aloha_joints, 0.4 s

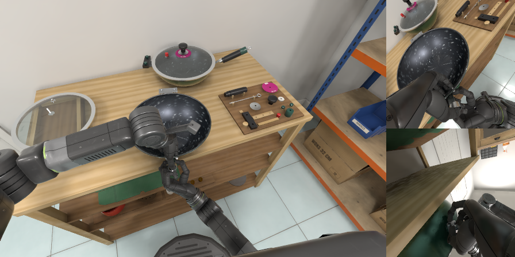R joints -8 -1 -23 72 -23 56 -96, 389 4 59, 79 -2 61, 3 100 -1, 0, tips 11 36 105, 25 56 107, 6 45 75, -9 41 67, -21 40 61. L joints 60 24 -79 109 49 -86 74, 367 -1 84, -36 -6 -93, -93 16 34, 49, tips 15 -17 124, 21 -78 125, 4 -83 125, -12 -75 121, -28 -90 109. Torso joints 385. Base. Head -10 52. Camera 65 -12 630, 60 -11 -79, -17 -98 0
[1.041, 0.413, -1.383, 1.904, 0.849, -1.496, 1.294, 0.51, 0.015, -0.017, 0.124, 0.021, -0.078, 0.125, 0.004, -0.083, 0.125, -0.012, -0.075, 0.121, -0.028, -0.090, 0.109, -0.144, -0.017, -0.403, 1.262, -0.403, 0.977, -1.679, 0.00, 0.011, 0.036, 0.105, 0.025, 0.056, 0.107, 0.006, 0.045, 0.075, -0.009, 0.041, 0.067, -0.021, 0.040, 0.061, 0.385, 0.000, 0.000, 0.000, -0.174, 0.909]

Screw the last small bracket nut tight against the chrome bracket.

[1.040, 0.413, -1.383, 1.901, 0.851, -1.495, 1.293, 0.35, 0.016, -0.025, 0.124, 0.021, -0.073, 0.125, 0.004, -0.079, 0.124, -0.013, -0.074, 0.122, -0.028, -0.090, 0.109, -0.144, -0.017, -0.403, 1.262, -0.403, 0.977, -1.679, 0.04, 0.015, 0.033, 0.106, 0.022, 0.059, 0.107, 0.006, 0.045, 0.076, -0.009, 0.041, 0.067, -0.021, 0.040, 0.061, 0.385, 0.000, 0.000, 0.000, -0.174, 0.909]
